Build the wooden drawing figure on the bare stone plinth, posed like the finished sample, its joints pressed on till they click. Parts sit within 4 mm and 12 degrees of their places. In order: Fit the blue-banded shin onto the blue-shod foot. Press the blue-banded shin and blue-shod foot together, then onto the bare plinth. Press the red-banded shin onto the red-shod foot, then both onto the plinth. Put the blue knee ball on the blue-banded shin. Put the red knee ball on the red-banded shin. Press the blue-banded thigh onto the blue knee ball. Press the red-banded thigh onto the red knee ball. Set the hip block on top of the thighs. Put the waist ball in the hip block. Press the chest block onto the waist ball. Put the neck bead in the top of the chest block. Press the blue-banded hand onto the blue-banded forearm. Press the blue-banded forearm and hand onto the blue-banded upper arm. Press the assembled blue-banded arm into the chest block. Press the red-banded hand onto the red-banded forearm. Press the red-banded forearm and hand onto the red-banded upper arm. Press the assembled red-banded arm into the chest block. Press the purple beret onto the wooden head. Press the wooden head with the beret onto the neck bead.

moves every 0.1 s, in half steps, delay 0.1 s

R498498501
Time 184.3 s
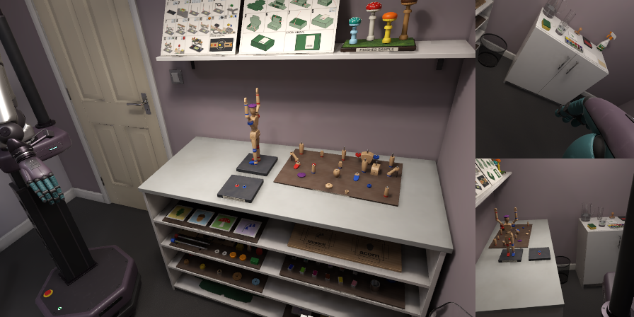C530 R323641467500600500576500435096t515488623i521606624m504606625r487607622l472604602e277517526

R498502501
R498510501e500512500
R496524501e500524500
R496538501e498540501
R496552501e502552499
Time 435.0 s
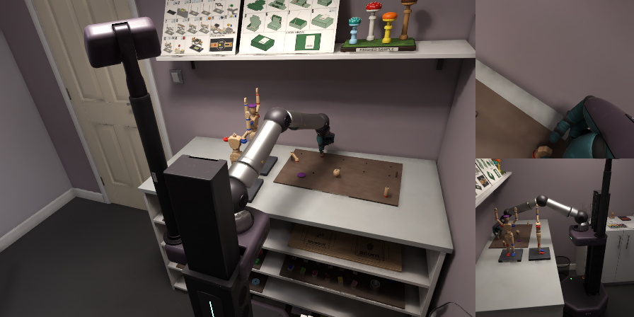C530 R588702605500600500546500589009t515529624i515564626m506544574r490540566l479539559e523617518

hold
hold
hold
Rt500506500i501494500
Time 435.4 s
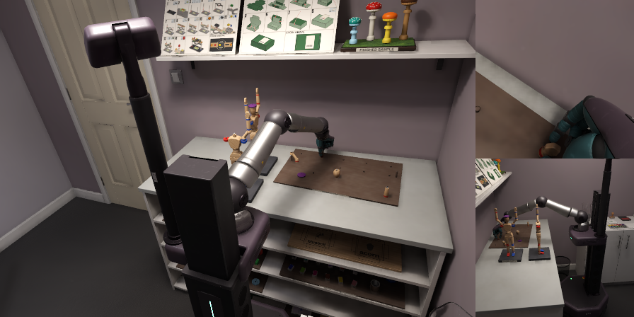C530 R588705605500600500547500588009t515529624i515564626m506544574r490540566l479539559e523618518

hold
Ri501494500
Rt500505500i500494500
Rt500505500i500494500
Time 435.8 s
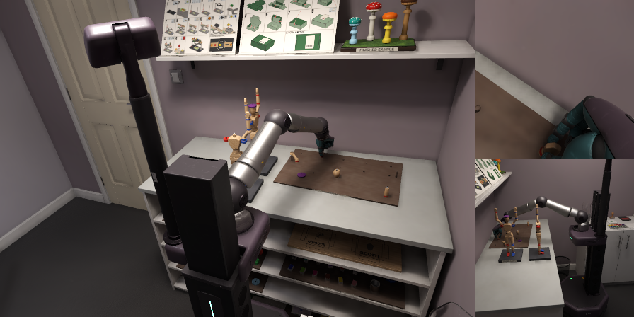C530 R588705605500600500547500588001t515535625i516558626m506544574r490540566l479539559e523618518

Rt500503500
Rt500504498i501495498m500500499
Rt501508497i502491496m500500497r500500497l500500497
Rl501500497
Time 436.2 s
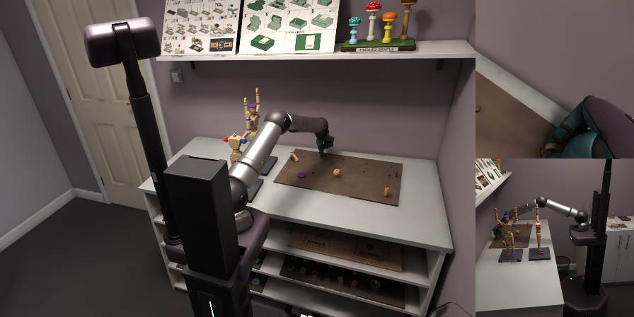C530 R588705605500600500547500588000t515536625i516555626m506544574r490540566l479539559e523618518

Rt501510497i502491497m500500497r500500497
Ri501491497m500500497r500500497l501501497
Rm500500497
Rm500500497r500500497l500500498
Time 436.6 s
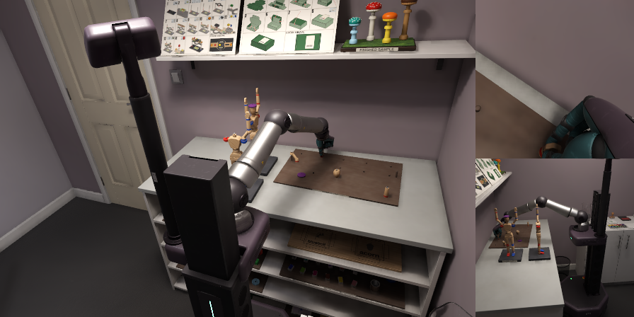C530 R588705605500600500547500588000t515537624i517555626m506544570r490540561l479540555e523618518

Rm500500497r500501497l500500498
hold
Rm500500497l500501498
R499488498
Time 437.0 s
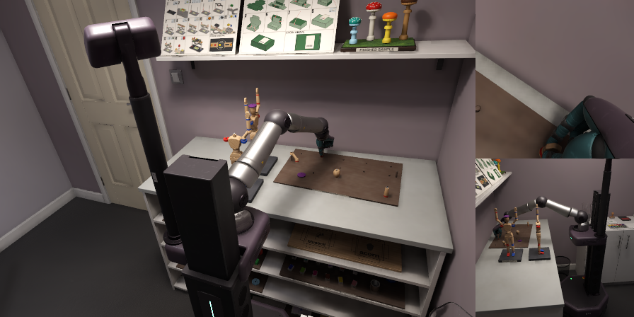C530 R588705605500600500547500588000t515537624i516555626m506544567r490541558l479540553e523618518

R500476494m500500497r500501499l500501499
R506462479
R515454460500502500500
R531450428r499501499
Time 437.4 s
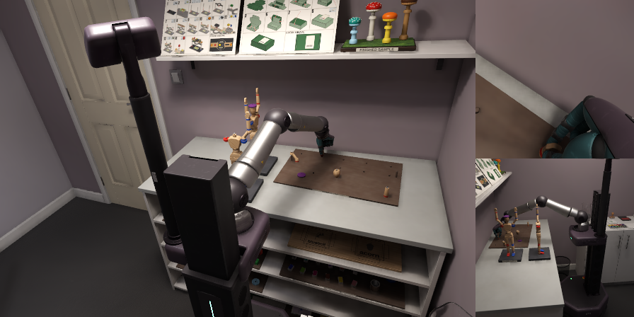C530 R588702604500600500547500588000t515537624i516555626m506544564r490542557l478541552e523614517

R544450400498504501500
R553456376
R559460366498504501500
R560468362
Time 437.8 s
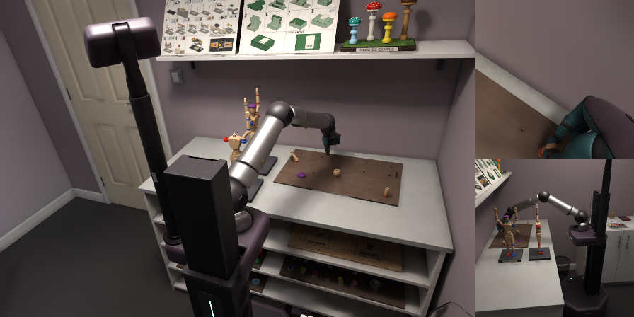C530 R595695590501600500548500588000t515537624i516555626m506544563r490542557l478541552e527604507

R561472361e531452422
R561476359500502500500
R563478361500502500500
R565480358
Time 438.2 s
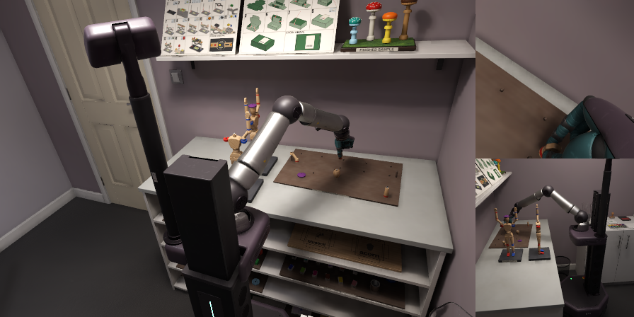C530 R605691569501600499549500587000t515537624i516555626m506544563r490542557l478541552e532597495

R565482360500502500500
R565482358
R563482361
R565484360501502502500
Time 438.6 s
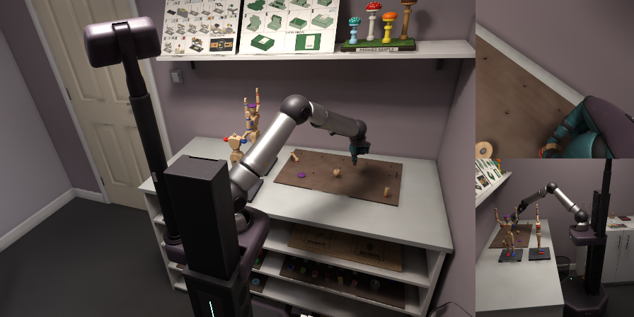C530 R615688549501600499550500586000t515537624i516555626m506544563r490542557l478541552e537594483

R565486360
R564488362
R561490367
R552492385
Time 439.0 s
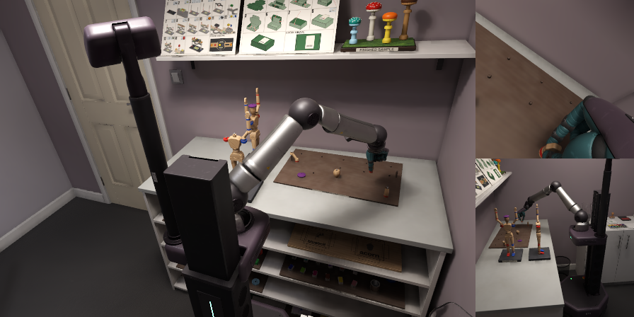C530 R626686528500600500551500586000t515537624i516555626m506544563r490542557l478541552e543594471

R543498404502500499500
R528506433
R517512458
R508512477
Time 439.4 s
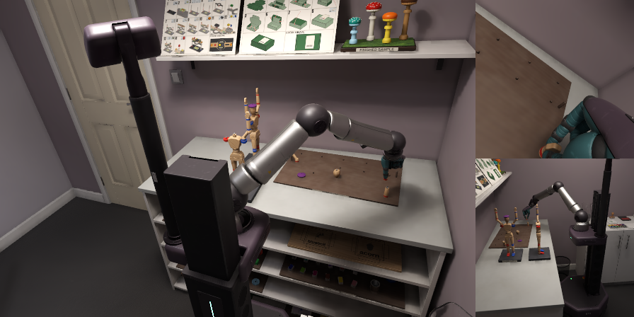C530 R633686514500600500551500586000t515537624i516555626m506544563r490542557l478541552e546597465

hold
hold
hold
hold
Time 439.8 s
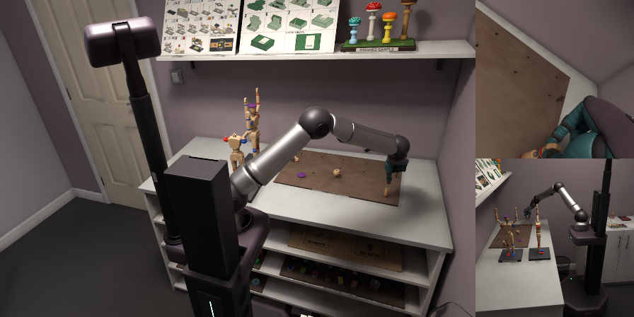C530 R634688512500600500551500586000t515537624i516555626m506544563r490542557l478541552e547597464

R496506501
R494514502499500498500
R494520502
R494520502
R496518501501500498500
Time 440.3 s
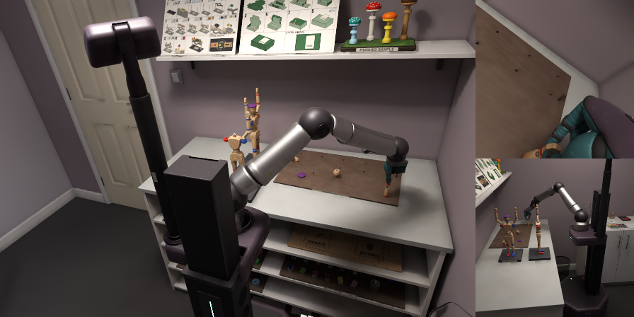C530 R633691513501600500551500586000t515537624i516555626m506544563r490542557l478541552e547598464

R498514501
R498512501
R498508501
R498506499
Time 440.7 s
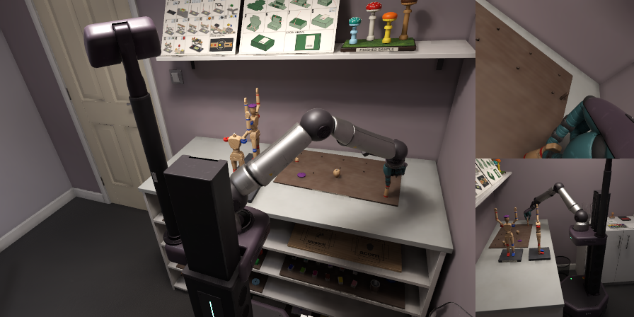C530 R633693513501600501551499586000t515537624i516555626m506544563r490542557l478541552e548599464

R498502499
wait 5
R496496499
hold
hold
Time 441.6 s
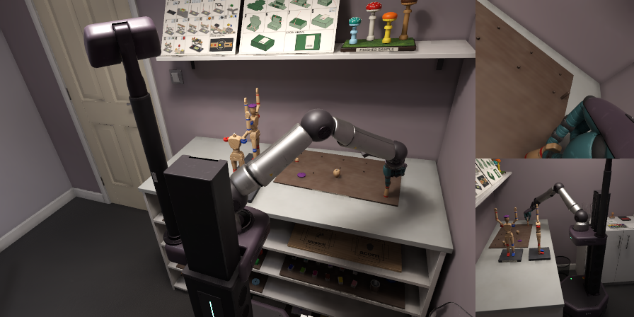C530 R633693513501600501551499586000t515537624i516555626m506544563r490542557l478541552e548599464

hold
hold
R498500501t502511496i502488496m500501500
R498502501t502512496r500501499l500501499
R498504499
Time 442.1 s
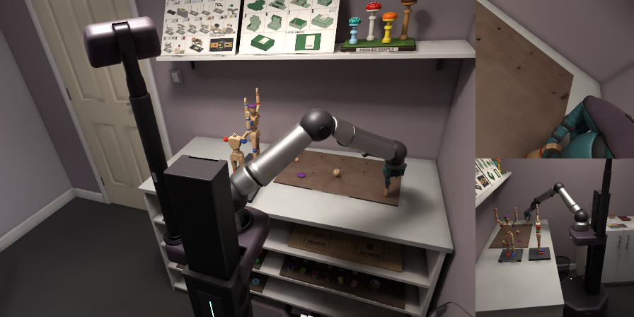C530 R633693513501600501551499586000t515537624i516555626m506545563r490542557l478541552e548599464

R498506499m500500499
R497510497
R497514497
R497520497
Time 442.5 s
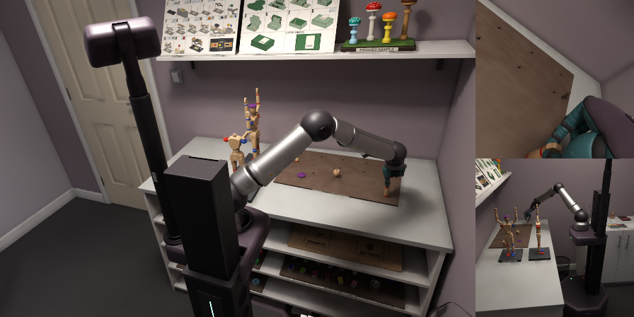C530 R633694513502600501551498586000t515537624i516555626m506545563r490543556l478542551e548599463

R497524497
R497522497
R496524495
hold
